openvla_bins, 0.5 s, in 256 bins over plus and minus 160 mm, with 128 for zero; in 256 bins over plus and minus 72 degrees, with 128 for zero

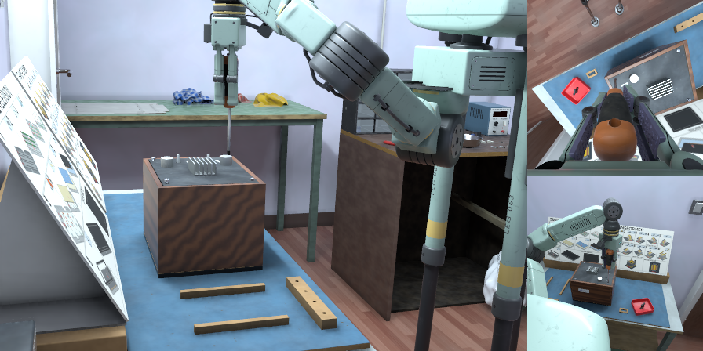R -70 -159 1248, -3 97 24, -15 23 -96, 28. Base. Camera 441, 4 -97 -24

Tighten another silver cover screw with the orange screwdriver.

128 128 128 127 138 130 0 128 128 128
